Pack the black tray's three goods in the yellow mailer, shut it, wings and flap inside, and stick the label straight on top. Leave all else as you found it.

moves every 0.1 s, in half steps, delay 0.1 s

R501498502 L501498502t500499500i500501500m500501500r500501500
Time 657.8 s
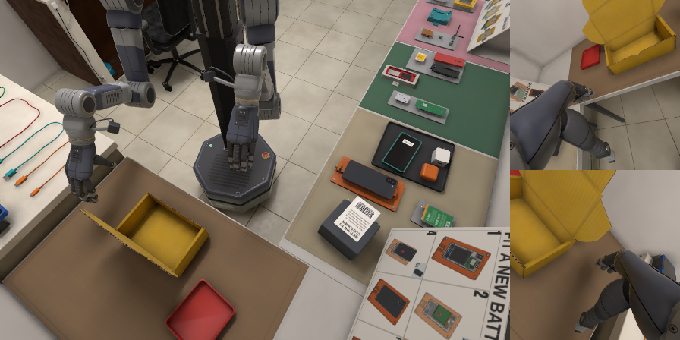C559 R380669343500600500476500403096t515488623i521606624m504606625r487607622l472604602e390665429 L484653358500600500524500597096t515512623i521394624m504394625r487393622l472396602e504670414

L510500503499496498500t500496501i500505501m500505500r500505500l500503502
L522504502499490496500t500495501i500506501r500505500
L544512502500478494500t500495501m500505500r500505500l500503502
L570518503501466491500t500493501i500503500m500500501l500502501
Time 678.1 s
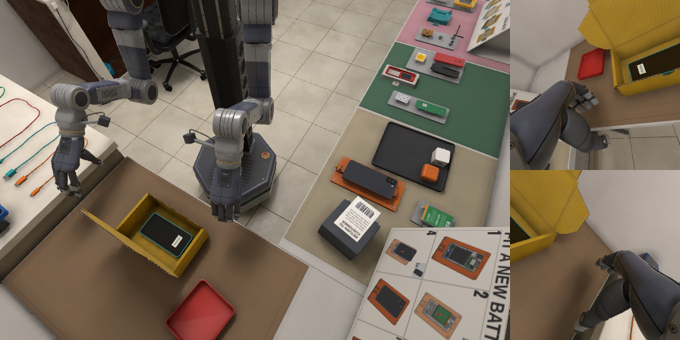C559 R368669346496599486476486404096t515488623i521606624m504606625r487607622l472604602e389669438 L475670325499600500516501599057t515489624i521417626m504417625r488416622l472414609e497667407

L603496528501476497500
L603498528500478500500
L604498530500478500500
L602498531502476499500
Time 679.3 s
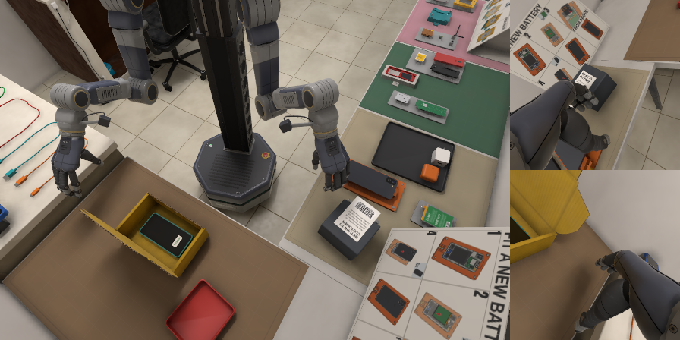C559 R368669346496599486476486404096t515488623i521606624m504606625r487607622l472604602e389669438 L544669343499600500463500593058t515490624i521417626m504417625r488416622l472414609e507671416

L602498529499476498500
L602498529500476500500
L602498531500476500500
L600498531499478498500
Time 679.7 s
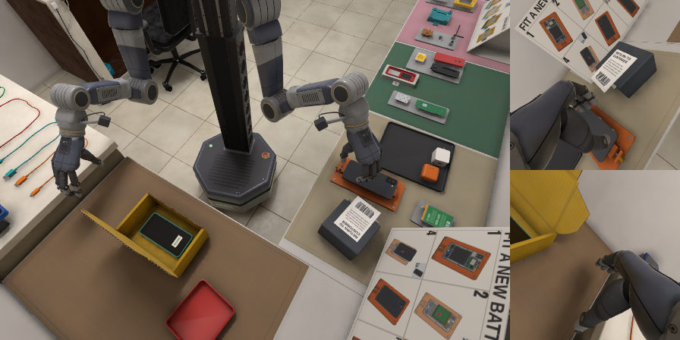C559 R368669346496599486476486404096t515488623i521606624m504606625r487607622l472604602e389669438 L564669349499600500449499586058t515490624i521417626m504417625r488416622l472414609e513668413

L600498530499478498500
L602500529499476498500
L600502530499476498500
L600506530499476498500
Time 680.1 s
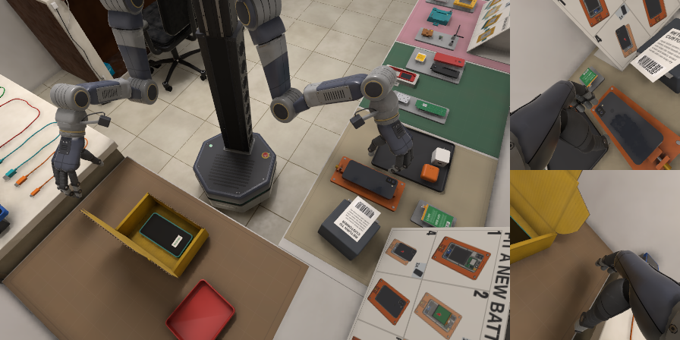C559 R368669346496599486476486404096t515488623i521606624m504606625r487607622l472604602e389669438 L590669356500600500433500574058t515490624i521417626m504417625r488416622l472414609e521664409

L600510530499476498500
L600512530499476498500
L599512528499478498500
L599512528499478498500
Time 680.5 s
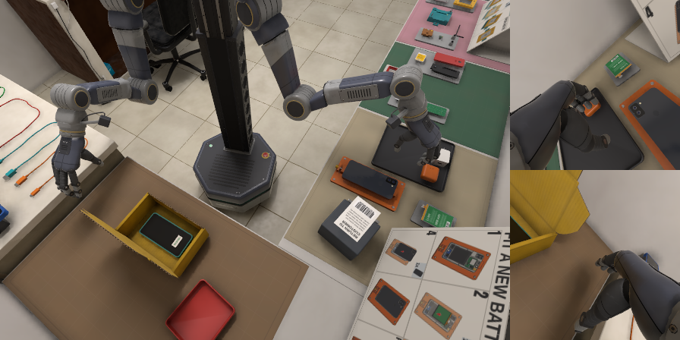C559 R368669346496599486476486404096t515488623i521606624m504606625r487607622l472604602e389669438 L613672362499600500421500561058t515490624i521417626m504417625r488416622l472414609e530659406

L600514530499476498500
L600514530499476498500
L597512529499478498500
L589510525501478497500
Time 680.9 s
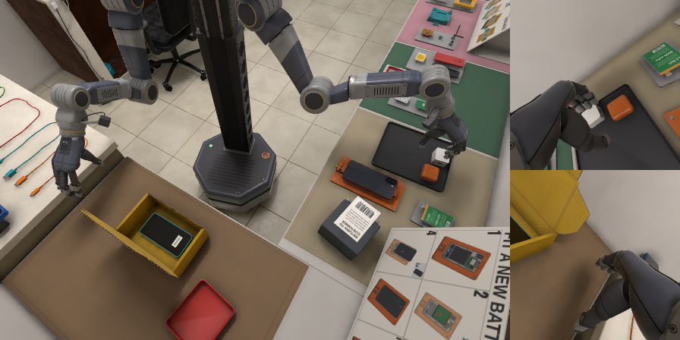C559 R368669346496599486476486404096t515488623i521606624m504606625r487607622l472604602e389669438 L635676368499600500411499546058t515490624i521417626m504417625r488416622l472414609e542650405

L566508519501484497500
L539504513499490498500
L517500506
hold
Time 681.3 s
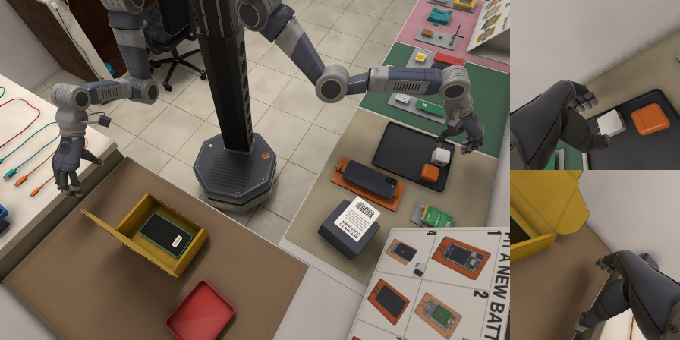C559 R369669346496599486476486404096t515488623i521606624m504606625r487607622l472604602e389669438 L648678372499600500407499537058t515490624i521417626m504417625r488416622l472414609e552641406

hold
hold
L499498503
hold
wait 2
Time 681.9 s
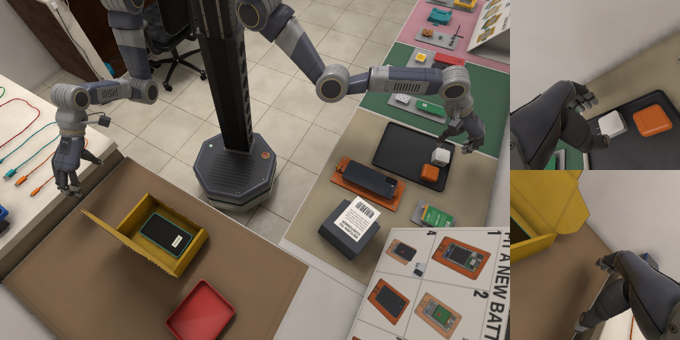C559 R368669346496599486476486404096t515488623i521606624m504606625r487607622l472604602e389669438 L648678372500600500407500537058t515490624i521417626m504417625r488416622l472414609e552640407

L499506503499502498500
L499516503500504500500
L496526501500506500500
R500498504 L498530501499506498500
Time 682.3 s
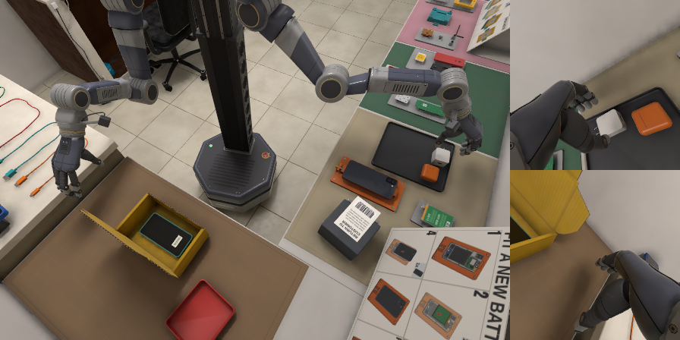C559 R368669346496599486476486404096t515488623i521606624m504606625r487607622l472604602e389669438 L648680372500600500408500539058t515490624i521417626m504417625r488416622l472414609e552641407

L496534501500504500500
L497530503500502500500
L497526503
L499522503
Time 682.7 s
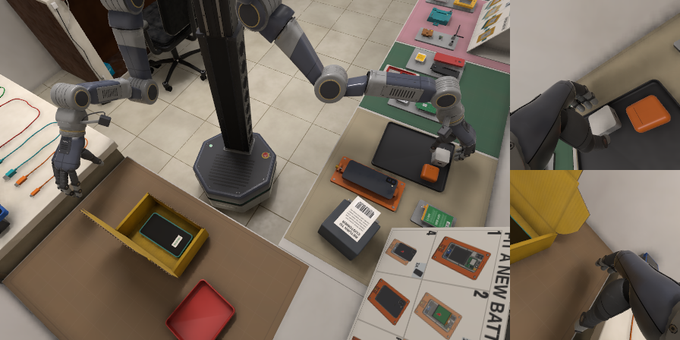C559 R369669346496599486476486404096t515488623i521606624m504606625r487607622l472604602e389669438 L648688372500600500409500541058t515490624i521417626m504417625r488416622l472414609e552642408

L499516503
L499510503
hold
hold
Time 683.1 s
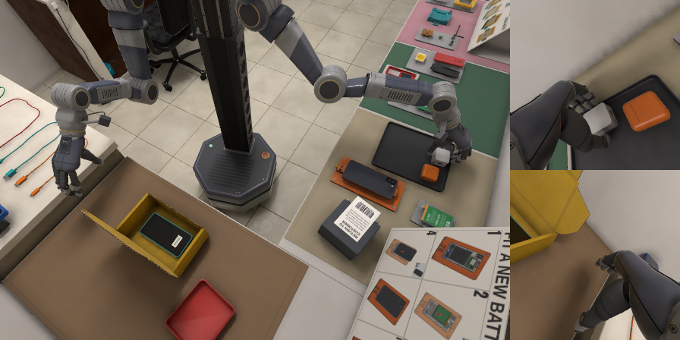C559 R369669346496599486476486404096t515488623i521606624m504606625r487607622l472604602e389669438 L648691372500600500409500541058t515490624i521417626m504417625r488416622l472414609e552643409

Lt500496500i500504500m500504500r500504500l500504500
Lt500488500i500512500m500512500r500512500l500512500
Li500512500m500512500r500512500l500512500
Lt500489500i500502500m500511500r500511500l500510500
Lt500498499i500502499m500501499
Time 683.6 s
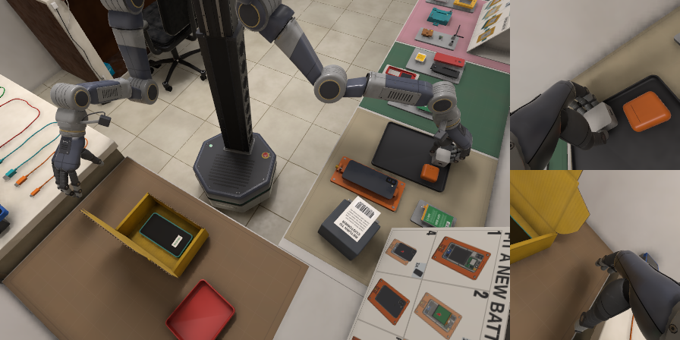C559 R369669346496599486476486404096t515488623i521606624m504606625r487607622l472604602e389669438 L648691372500600500409500541040t515481625i521426626m504427625r488426622l472425609e552643409

Lt501488497i500508498m500502498
Lt501477494i499513497m500505497r500501500
Lt501474493i499513497m500507498r500504499
Lt501474493i499515497m500509498l500501500
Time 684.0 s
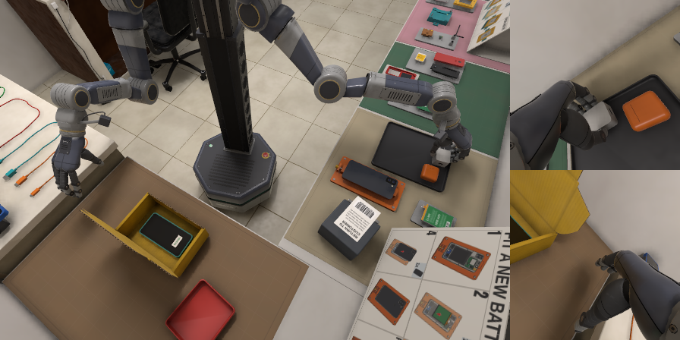C559 R369669346496599486476486404096t515488623i521606624m504606625r487607622l472604602e389669438 L648692372500600500409500541037t516479624i521427625m504427625r487431622l472430609e552643409

Ll500502500
hold
Li500515497
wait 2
L499490503
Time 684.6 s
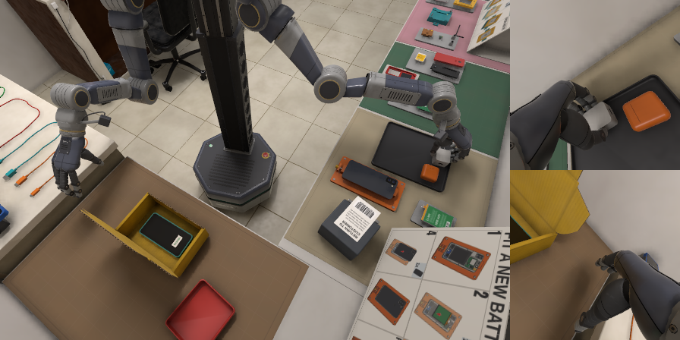C559 R369669346496599486476486404096t515488623i521606624m504606625r487607622l472604602e389669438 L648691372500600500409500541036t516479624i521428625m504428625r487432622l472431609e552643409

L496480501
L489466500500502500500
L475458497
L451456489500506500500
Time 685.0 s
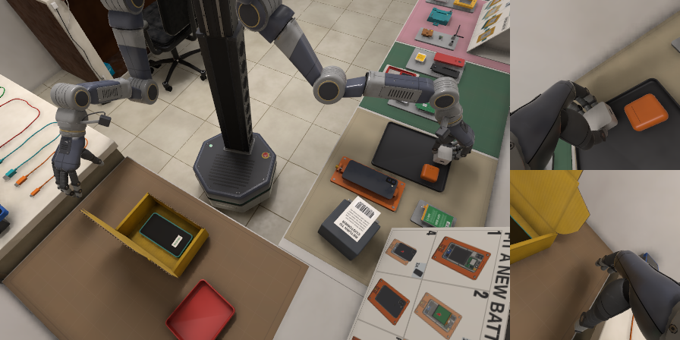C559 R369669346496599486476486404096t515488623i521606624m504606625r487607622l472604602e389669438 L648688372500600500409500542036t516479624i521428625m504428625r487432622l472431609e551643408

L425462484500510500500
L409466482498510501500
L402468480499510503500
L399470479501512502500
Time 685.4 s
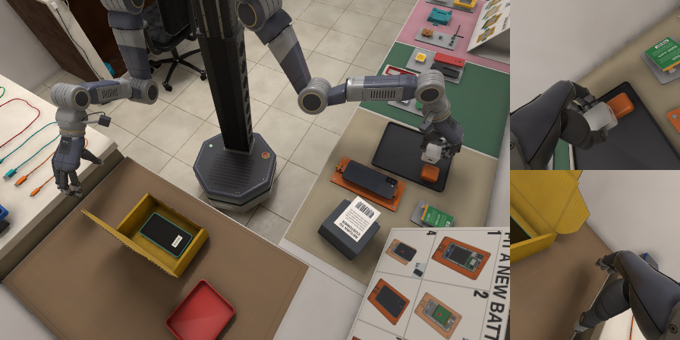C559 R368669346496599486476486404096t515488623i521606624m504606625r487607622l472604602e389669438 L630678367501600499412501548036t516479624i521428625m504428625r487432622l472431609e541652406

R499500503 L401470479501512502500
L401468477501512502500
L399468477501512502500
L398470480501512502500t500474493r501504499
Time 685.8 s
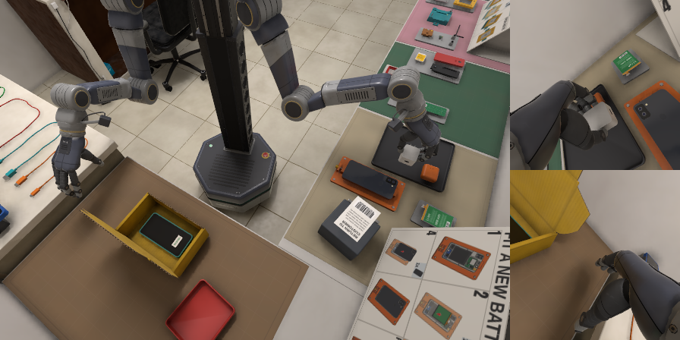C559 R368669346496599486476486404096t515488623i521606624m504606625r487607622l472604602e389669438 L611672363501600500416501554036t516479624i521428625m504428625r487432622l472431609e529660406

L399474477501512502500e464520512
L399480477501512502500
L397488478499512503500
L396494476499512503500
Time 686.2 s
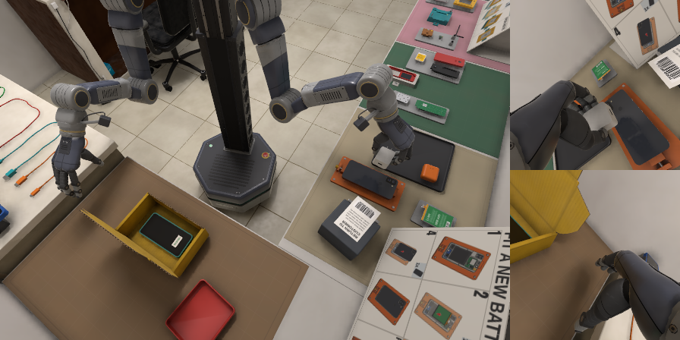C559 R368669346496599486476486404096t515488623i521606624m504606625r487607622l472604602e389669438 L586667357501600500422501563036t515479624i521428625m504428625r488432622l472431609e520665409

L394498477501512502500
L395498479501512502500
L397498478500512500500
R499498503 L397498478500512500500
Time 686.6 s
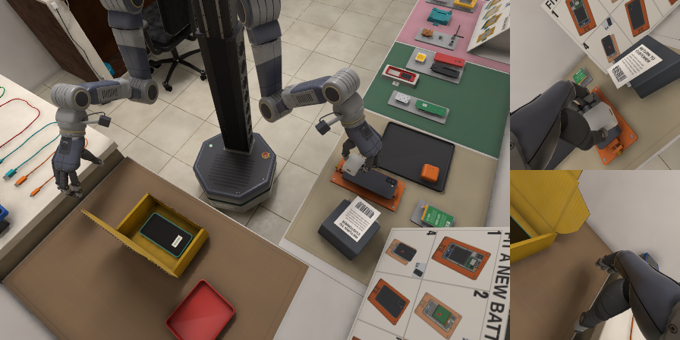C559 R368669346496599486476486404096t515488623i521606624m504606625r487607622l472604602e389669438 L563666351501600500428501569036t515479624i521428625m504428625r488432622l472431609e511669413

L396498476501512502500
L396500476501512502500
L396500476500512500500
L397498478500512500500
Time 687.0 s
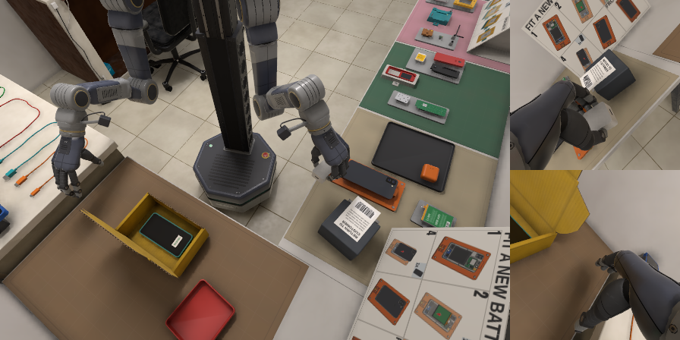C559 R368669346496599486476486404096t515488623i521606624m504606625r487607622l472604602e389669438 L540667346501600500435500576036t515479624i521428625m504428625r488432622l472431609e505671416

L397498478501512502500
L397498478501512502500
L399498477500512500500
L399498477498512501500
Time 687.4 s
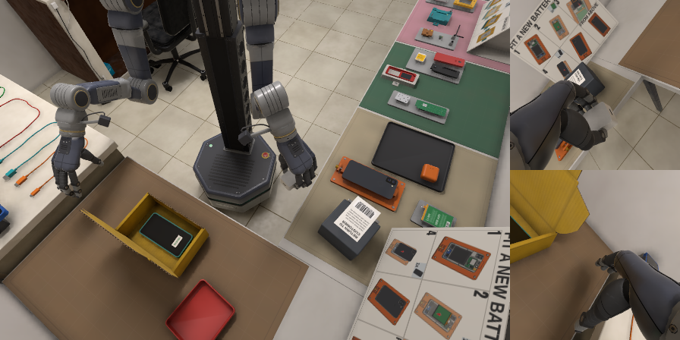C559 R368669346496599486476486404096t515488623i521606624m504606625r487607622l472604602e389669438 L517666340501600500442500581036t515479624i521428625m504428625r488432622l472431609e501671416

L396498476499512503500
L396498476501512502500
L397498478500512500500
L397500478500512500500
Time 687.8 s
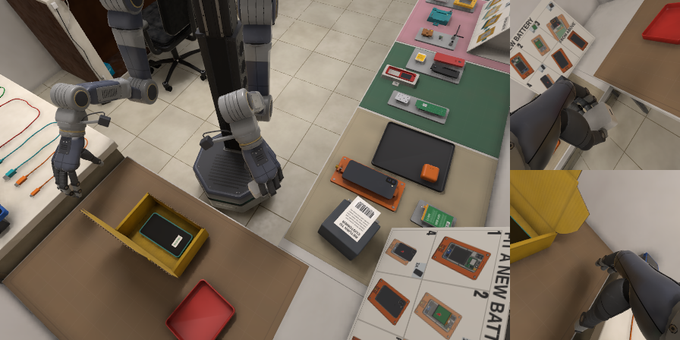C559 R368669346496599486476486404096t515488623i521606624m504606625r487607622l472604602e389669438 L497666335500600500449500586036t515479624i521428625m504428625r488432622l472431609e497669412

L397500478500512500500
L397502478500512500500
L399504477499512503500
L399508477499512503500
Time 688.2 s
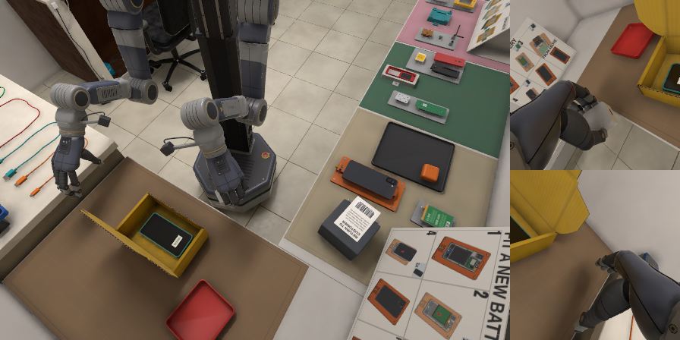C559 R368669346496599486476486404096t515488623i521606624m504606625r487607622l472604602e389669438 L470667329501600500458500591036t515479624i521428625m504428625r488432622l472431609e490666406

L399510477498512501500e470478469
L399510479500512500500
L399508477500512500500
L397508478499512503500
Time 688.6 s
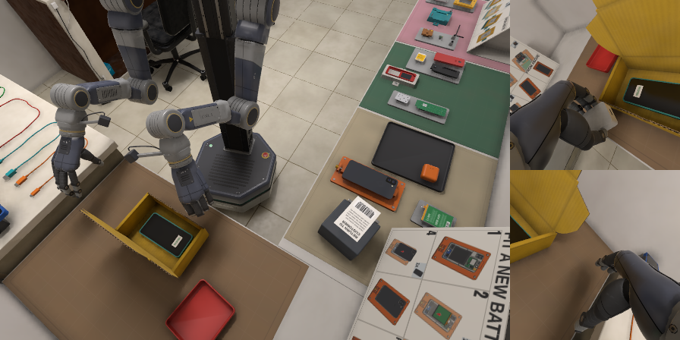C559 R368669346496599486476486404096t515488623i521606624m504606625r487607622l472604602e389670438 L448670324501600501466500594036t515479624i521428625m504428625r488432622l472431609e483661400

L399508479499512503500
L404508480498510501500
L410508479498510501500
L432506486499508503500
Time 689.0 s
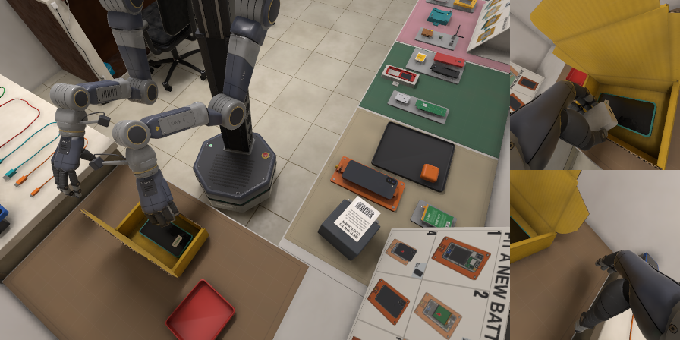C559 R368669346496599486476486404096t515488623i521606624m504606625r487607622l472604602e389670438 L425672319501600500474500597036t515479624i521428625m504428625r488432622l472431609e473653394

L460502492499506503500
L483500496
L497498499
hold
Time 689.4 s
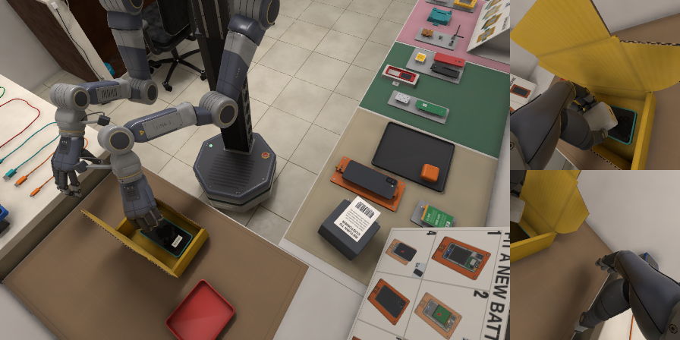C559 R368669347496599486476486404096t515488623i521606624m504606625r487607622l472604602e389670438 L417673317500600500477500597036t515479624i521428625m504428625r488432622l472431609e467648392

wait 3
L505498502
hold
L504498500
L503498501
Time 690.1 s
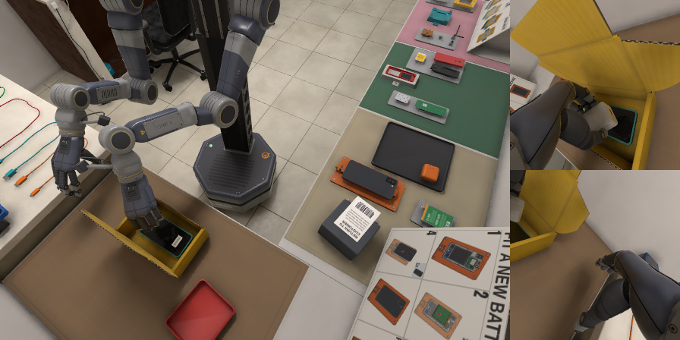C559 R368669347496599486476486404096t515488623i521606624m504606625r487607622l472604602e389670438 L417673317500600500477500597036t515479624i521428625m504428625r488432622l472431609e467649392

hold
hold
L503506501
L502516499t499474493
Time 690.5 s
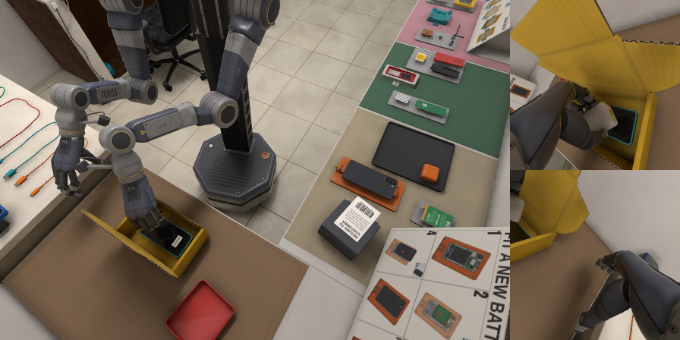C559 R368669346496599486476486404096t515488623i521606624m504606625r487607622l472604602e389670438 L417673317500600500477500597036t515479624i521428625m504428625r488432622l472431609e467649392

L500532500
L499544498
L499546498
L499544498
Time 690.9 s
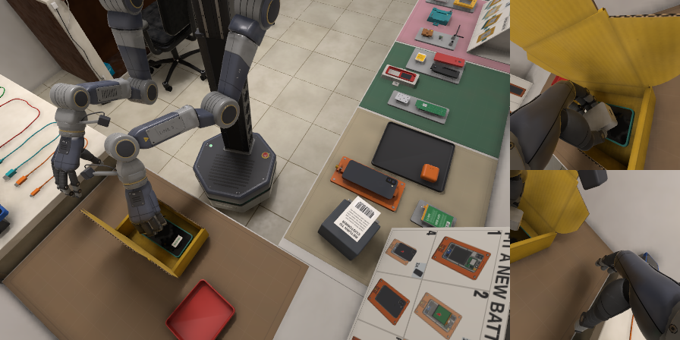C559 R368669347496599486476486404096t515488623i521606624m504606625r487607622l472604602e389670438 L417680316500600500477500597036t514479624i521428625m504428625r488432622l472431609e468650393

L499534498
L499524498
L500514500
L501506502t501480496i500511498m500506499r500503499
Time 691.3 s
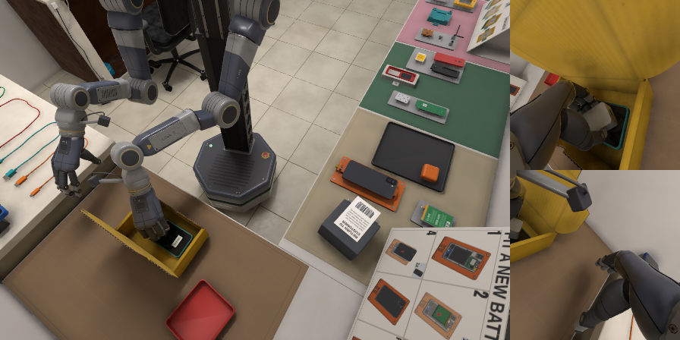C559 R368669346496599486476486404096t515488623i521606624m504606625r487607622l472604602e389670438 L417688315500600500477500597036t514479624i521428625m504428625r488432622l472431609e468651394

L501502502t500493499i500504500m500502500r500501500
Lt500501500i500499500m500499500r500499500l500499500
Lt500502500i500498500m500498500r500498500l500497500
Lt500503500i500497500m500497500r500497500l500496500
Lt500503500i500496500m500496500r500496500l500495500
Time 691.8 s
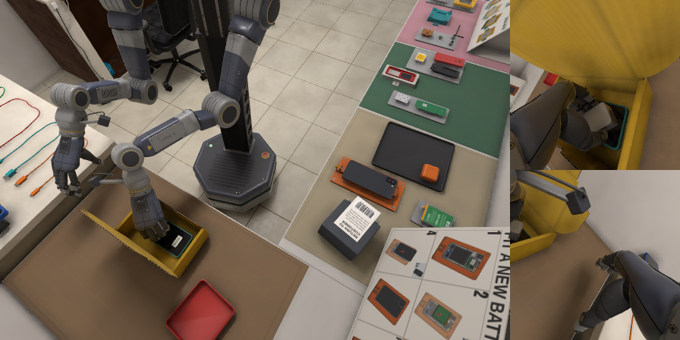C559 R368669347496599486476486404096t515488623i521606624m504606625r487607622l472604602e389670438 L416689315500600500477500597040t514482624i521426626m504426625r487430622l472430609e468651394

Lt500505500i500494500m500495500r500490500l501490500
Lt501503500i500496500
Ll500494500
hold
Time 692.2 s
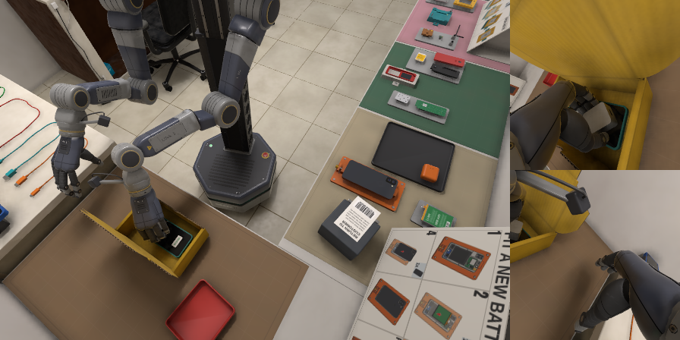C559 R368669346496599486476486404096t515488623i521606624m504606625r487607622l472604602e389670438 L416689315500600500477500597050t514486624i521421626m504421625r487421622l473420610e468651394

hold
hold
L503490503
L504476505
L507454508
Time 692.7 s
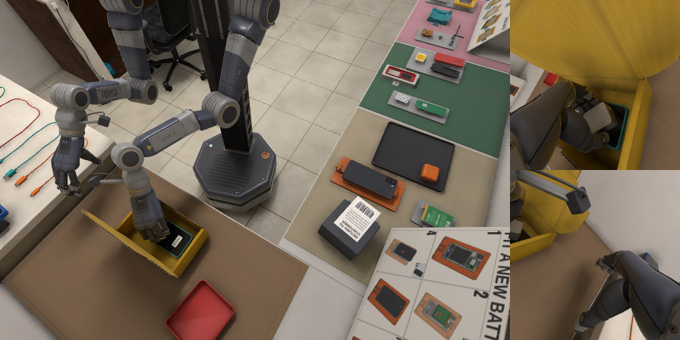C559 R368669346496599486476486404096t515488623i521606624m504606625r487607622l472604602e389670438 L416688315500600500477500597051t515486624i521421626m504420625r487420622l472418610e468651394

L513436510t500503500i500496500m500496500r500497500l500496500
L531436514500498500500t500505500i500494500m500494500r500495500l501496500
L552448516500496500500l501497500
L576470519502492499500l500498500
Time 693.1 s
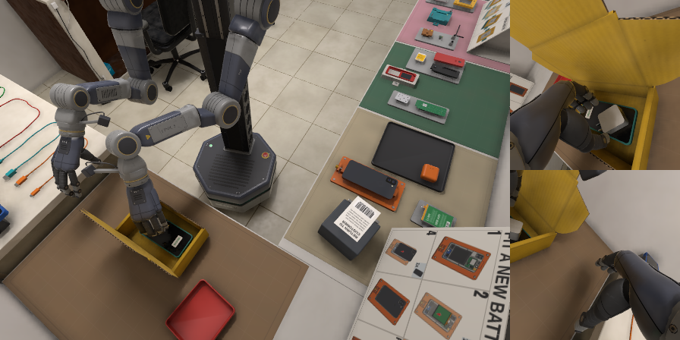C559 R368669347496599486476486404096t515488623i521606624m504606625r487607622l472604602e389670438 L420676317500600500477500597057t515489625i521417626m504417625r487417622l472415610e469651394

L596490520502488499500l500498500
L605498521500488500500
L606500523499488498500
L606500523501488497500
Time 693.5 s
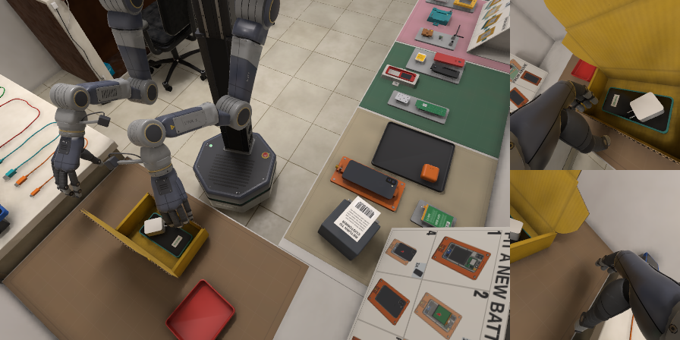C559 R368669346496599486476486404096t515488623i521606624m504606625r487607622l472604602e389670438 L439673321499600500470500595061t515491624i521415626m504415625r487415622l473412610e479659398

L605500521502488499500
L605500521500488500500
L605500521500488500500
L604500524502488499500
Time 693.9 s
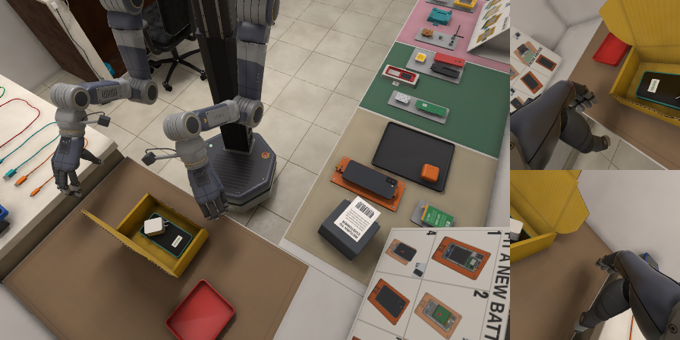C559 R368669346496599486476486404096t515488623i521606624m504606625r487607622l472604602e389670438 L462673326500600500461500592062t515491624i521415626m504415625r487415622l473412610e488665405

L604498524502488499500
L603498522499488498500
L603500522499488498500
L603500522500488500500e528508523
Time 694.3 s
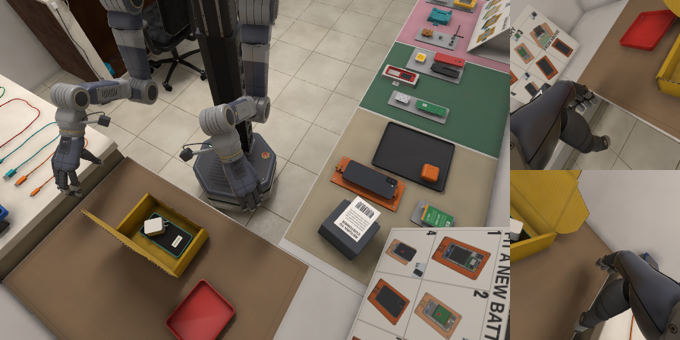C559 R368669346496599486476486404096t515488623i521606624m504606625r487607622l472604602e389670438 L486673330500600500453500588062t515491624i521415626m504415625r487415622l473412610e494669412

L603498522500488500500
L604500524500490500500
L604500524499488498500
L603498522501488497500
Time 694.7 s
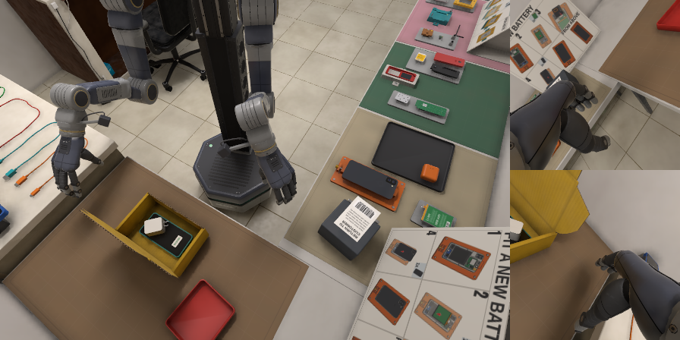C559 R368669346496599486476486404096t515488623i521606624m504606625r487607622l472604602e389669438 L509673335499600500445500584062t515491624i521415626m504415625r487415622l473412610e500671417

L603498522500488500500
L603498522500488500500
L604498524500488500500
L603498522499488498500
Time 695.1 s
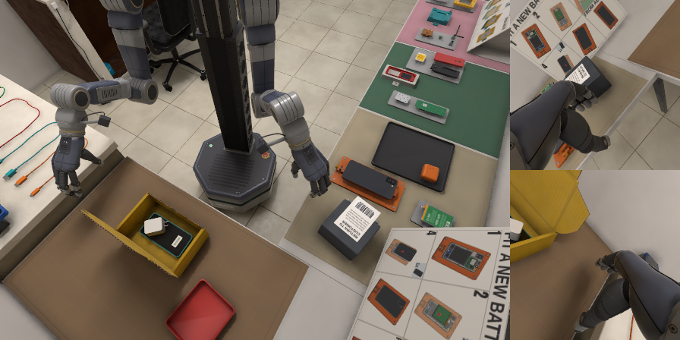C559 R368669346496599486476486404096t515488623i521606624m504606625r487607622l472604602e389669438 L532673340500600500438500578062t515491624i521415626m504415625r487415622l473412610e503671418

L603500522499488498500
L604500524500488500500
L604498524500488500500
L603500522499488498500
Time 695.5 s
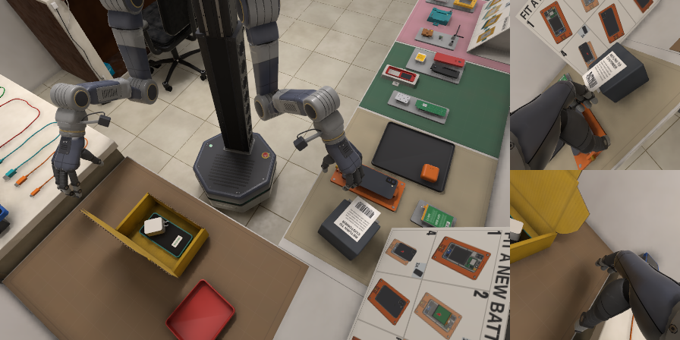C559 R368669346496599486476486404096t515488623i521606624m504606625r487607622l472604602e389669438 L555673344499600500431500572062t515491624i521415626m504415625r487415622l473412610e507670415

L602502520499488498500
L602504520499488498500
L602506520499488498500
L602510518499488498500
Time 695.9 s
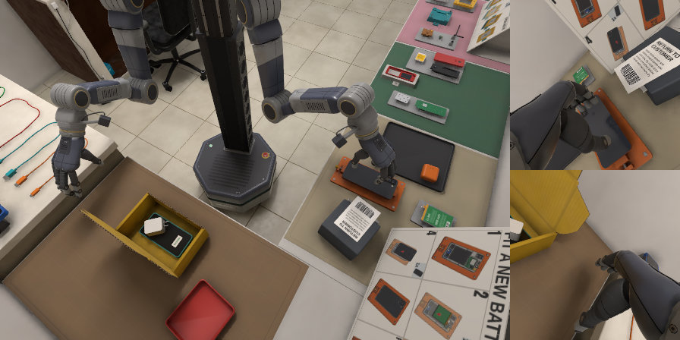C559 R368669346496599486476486404096t515488623i521606624m504606625r487607622l472604602e389669438 L579674349500600500425500566062t515491624i521415626m504415625r487415622l473412610e515667410

L604510517499488498500
L604508517499488498500
L602508518499488498500
L601508516499488498500
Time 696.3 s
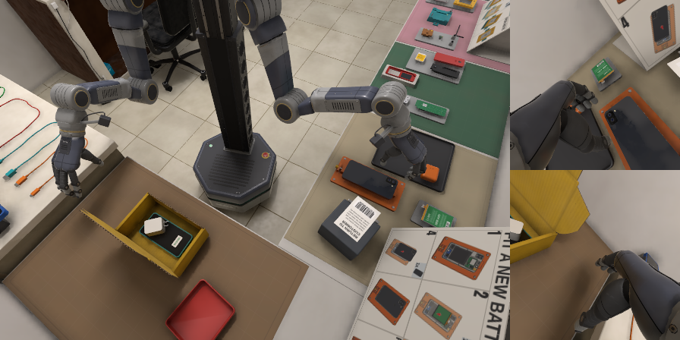C559 R368669346496599486476486404096t515488623i521606624m504606625r487607622l472604602e389669438 L602676352500600500419500559062t515491624i521415626m504415625r487415622l473412610e525661406

L601508516499488498500
L599508517499488498500
L590508516499488498500
L567504512499492498500
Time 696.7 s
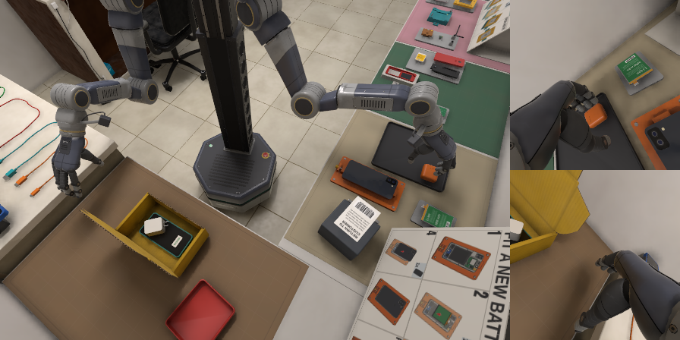C559 R368669346496599486476486404096t515488623i521606624m504606625r487607622l472604602e389669438 L622678355499600500415499552062t515491624i521415626m504415625r487415622l473412610e538652403

L542500507499494498500
L517498504
L503498501
hold
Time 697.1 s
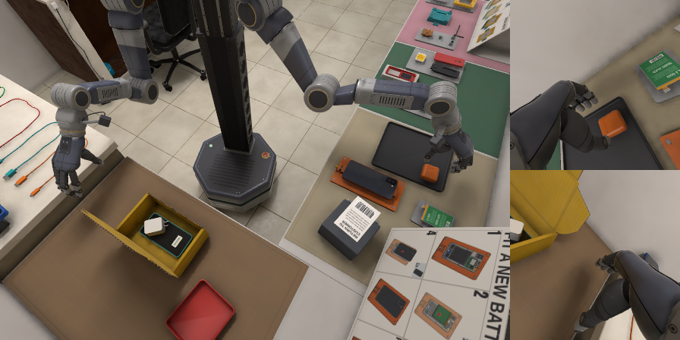C559 R369669346496599486476486404096t515488623i521606624m504606625r487607622l472604602e389669438 L635680357499600500412499547062t515491624i521415626m504415625r487415622l473412610e545646402

hold
hold
hold
L497498503
L495496504
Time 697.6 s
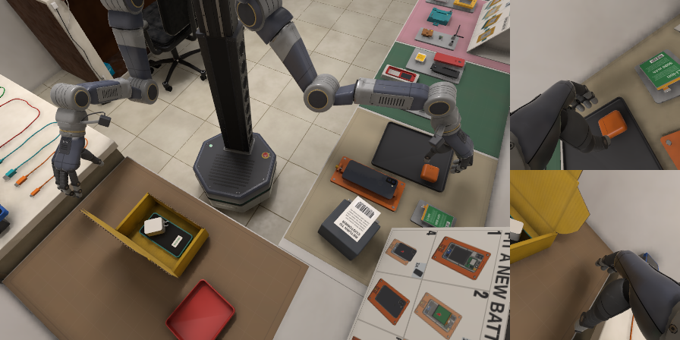C559 R368669346496599486476486404096t515488623i521606624m504606625r487607622l472604602e389669438 L636680357500600500412500547062t515491624i521415626m504415625r487415622l473412610e545646402

hold
hold
hold
L499504503
L496514501
